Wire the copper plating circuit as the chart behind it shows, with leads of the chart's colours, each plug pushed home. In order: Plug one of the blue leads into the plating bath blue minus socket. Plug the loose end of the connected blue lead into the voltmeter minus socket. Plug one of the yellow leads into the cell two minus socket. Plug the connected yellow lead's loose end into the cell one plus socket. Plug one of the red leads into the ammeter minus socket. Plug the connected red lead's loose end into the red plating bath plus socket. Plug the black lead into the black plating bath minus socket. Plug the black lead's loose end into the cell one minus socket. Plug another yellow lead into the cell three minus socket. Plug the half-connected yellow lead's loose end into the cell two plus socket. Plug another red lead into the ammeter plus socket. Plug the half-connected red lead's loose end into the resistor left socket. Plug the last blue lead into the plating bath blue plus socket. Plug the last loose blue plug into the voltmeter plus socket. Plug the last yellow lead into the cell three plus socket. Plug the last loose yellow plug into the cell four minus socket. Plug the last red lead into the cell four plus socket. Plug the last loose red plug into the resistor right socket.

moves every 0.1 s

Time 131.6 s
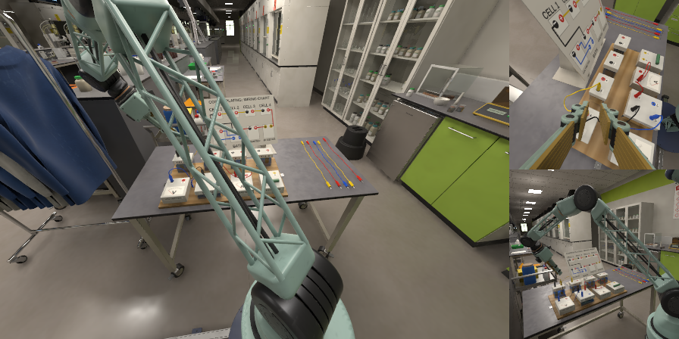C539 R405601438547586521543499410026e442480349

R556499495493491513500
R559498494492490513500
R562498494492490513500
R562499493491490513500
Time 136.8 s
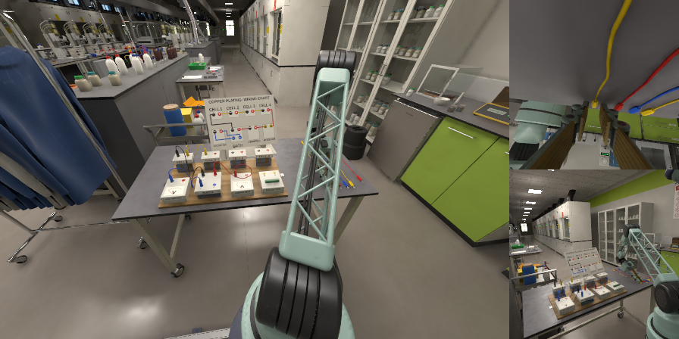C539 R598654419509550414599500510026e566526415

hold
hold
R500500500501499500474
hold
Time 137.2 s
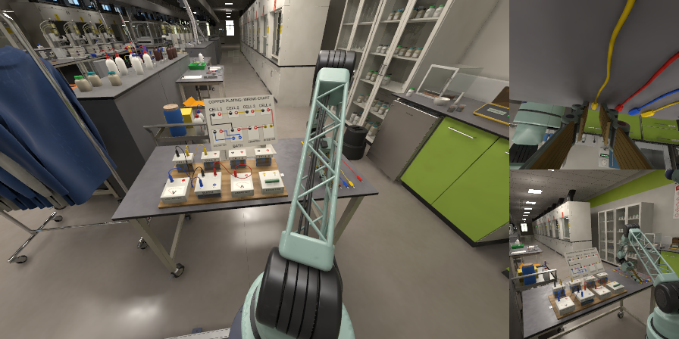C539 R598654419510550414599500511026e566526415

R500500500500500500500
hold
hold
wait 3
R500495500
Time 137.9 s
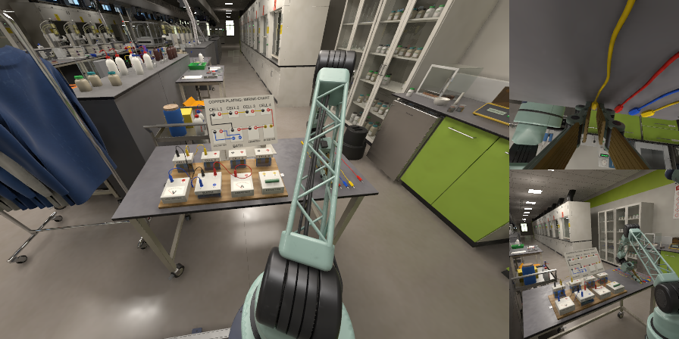C539 R598654419510550414599500511012e566526415

R499488499
R496479498501501500500
R490472498503503500500
R479467495506506501500
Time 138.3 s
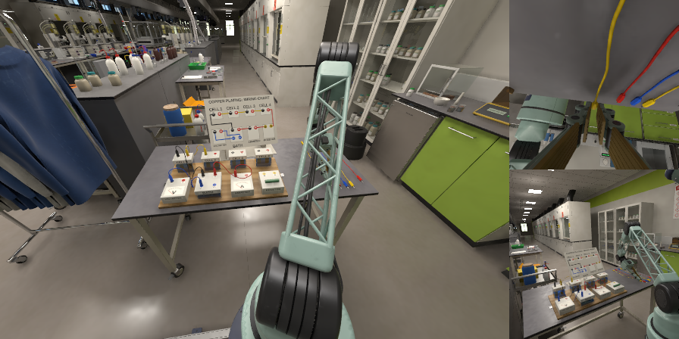C539 R596646419508552415600499510012e564519411

R468464492509509501500
R459465489511512501500
R452467488513515501500
R450469488513516500500
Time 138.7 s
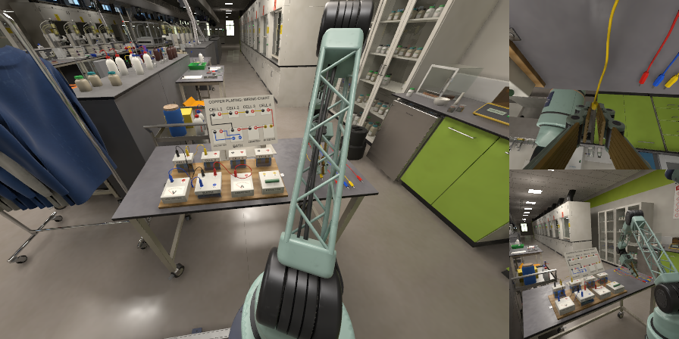C539 R580632414497565424600499495012e558496396

R449469488513516500500
R449469488512516500500
R448468487511516499500
R447467487511516498500
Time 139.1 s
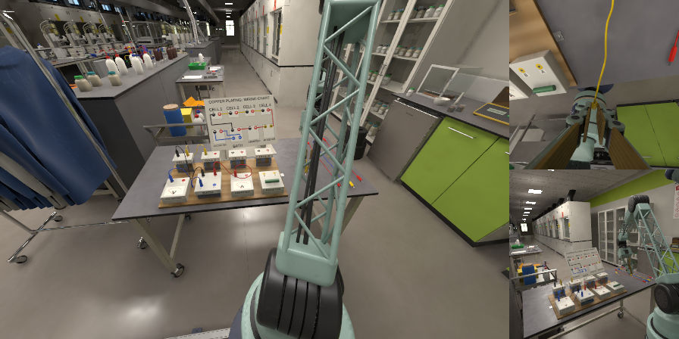C539 R558619409485578439597498474012e548475375

R445466487510516497500
R445466487509516496500
R446467487509516495500
R447467487508515493500
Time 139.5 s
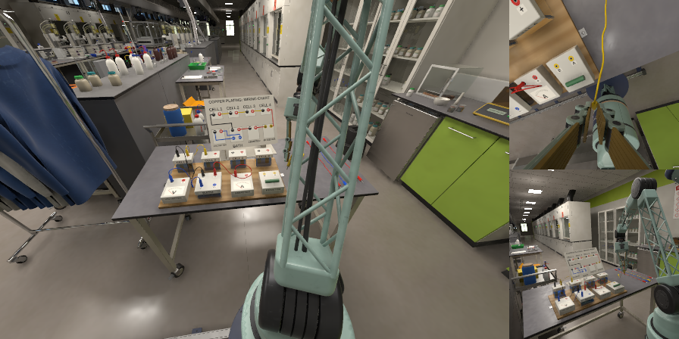C539 R536605403481587455588495454012e535457350

R446466487508515492500
R447468489508514491500
R451472491508513490500
R454479496508513489500
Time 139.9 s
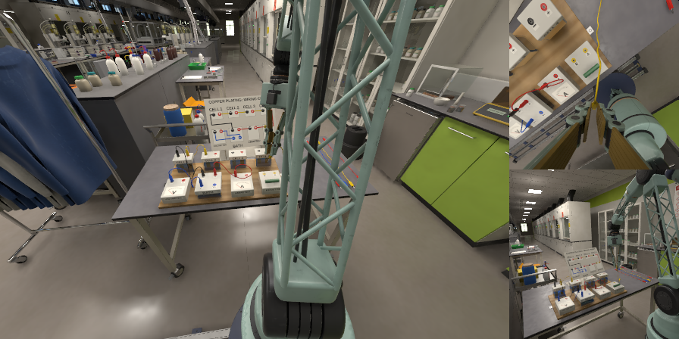C539 R514592398489595470576489436012e522447324

R458490506508512489500
R461500516509512489500
R464512530509512487500
R466522540510512486500
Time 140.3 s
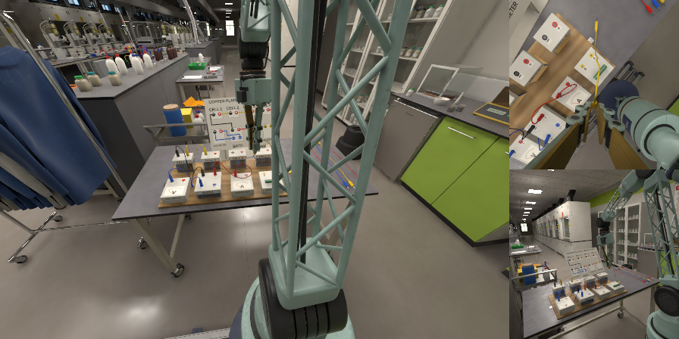C539 R497590404505598483561484422012e513445320

R466529549511512485500
R466531549513512485500
R466530550514512485500
R466527550515512486500
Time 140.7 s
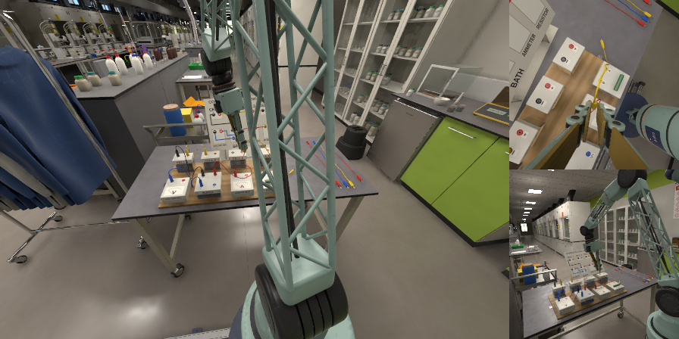C539 R483603424526596494541484410012e497454339

R465521551515512487500
R465515551515512488500
R468511547513511489500
R474510539510509491500
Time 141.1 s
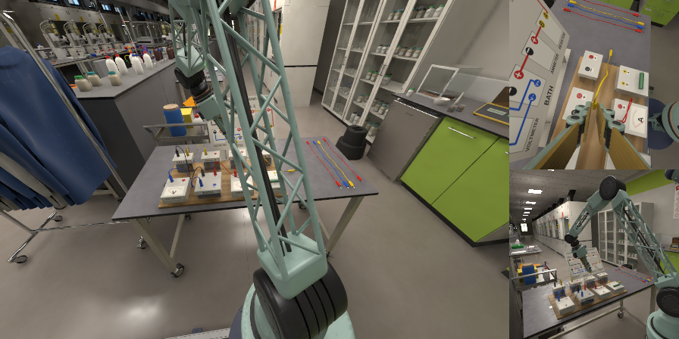C539 R469610444543590504521494403012e479466356

R481512528508506494500
R489516516505503496500
R495515507
R499512503501500500500
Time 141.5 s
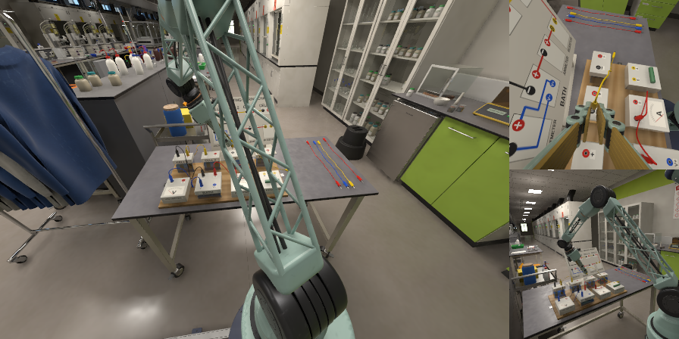C539 R463615452550586507515499401012e471474364

R500507501
R500503500
hold
hold
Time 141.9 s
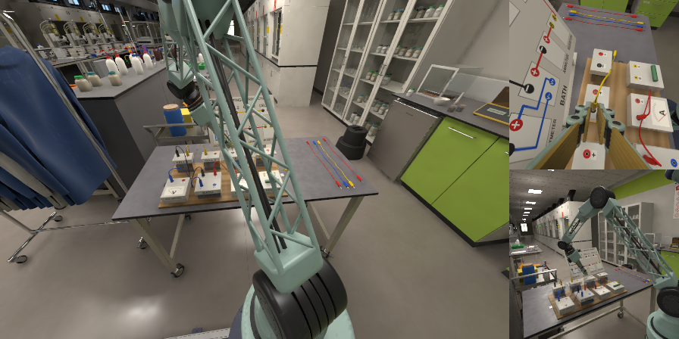C539 R463617452549587507515500401012e470474364

R500502500501500500500
R500504500
R500506500501500499500
R500508501
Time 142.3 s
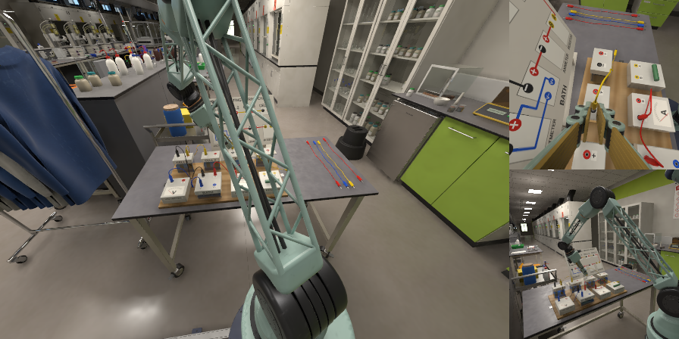C539 R463619452550586508515501401012e470475364

R500509501
R500509500
R500509500
R500509500
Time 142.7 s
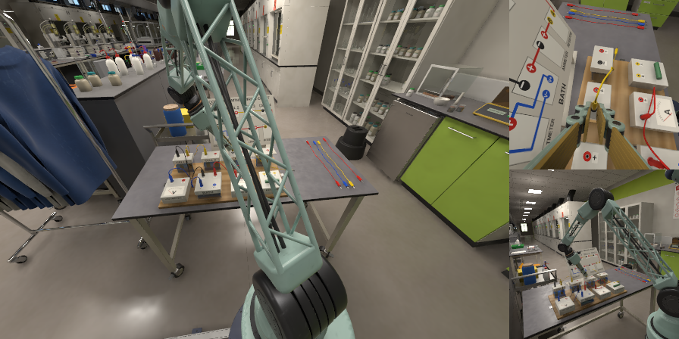C539 R463622452550586508515501401012e469476366

R500511500500500501500
R500511500
R500510500
R500511500
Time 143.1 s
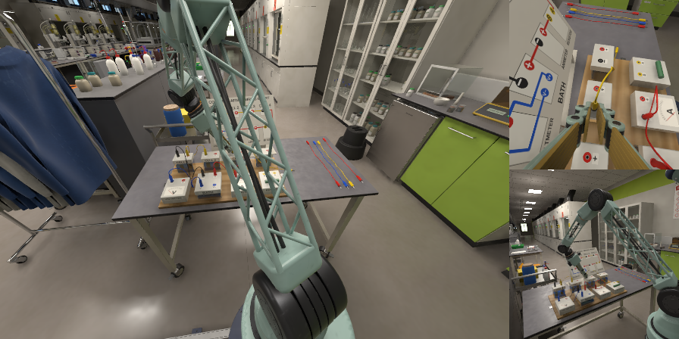C539 R463624452551586509515501401012e468477367

hold
hold
R501504500
R501502500500500501513
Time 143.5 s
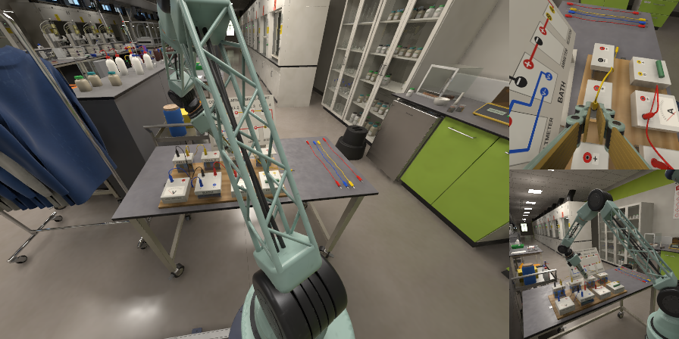C539 R463625452551586509515501401012e468478367

R501501500500500501500
hold
hold
hold
